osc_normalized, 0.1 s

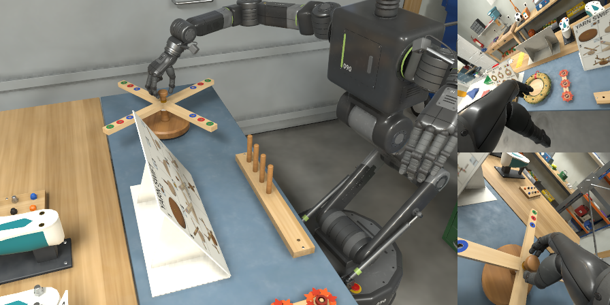R 545 -444 152, -1 -1 -100, 99 11 -1, 39, tips 16 20 125, 24 73 126, 6 74 125, -10 41 59, -22 41 53. L 361 463 384, 0 0 -100, -96 -29 0, 96, tips 15 12 123, 21 -106 124, 4 -106 125, -13 -107 122, -28 -104 102. Base. Camera 990 865 852, -39 -72 -58, -88 48 0

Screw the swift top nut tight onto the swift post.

[0.000, -0.001, -0.003, 0.002, -0.001, 0.243, 0.27, -0.007, 0.023, 0.000, 0.001, -0.020, 0.000, 0.000, -0.010, -0.002, 0.000, -0.001, 0.007, 0.000, -0.003, 0.008, 0.000, 0.000, 0.000, 0.000, 0.000, 0.000, -1.00, 0.000, 0.000, 0.000, 0.000, 0.000, 0.000, 0.000, 0.000, 0.000, 0.000, 0.000, 0.000, 0.000, 0.000, 0.000, 0.000, 0.000, 0.000]
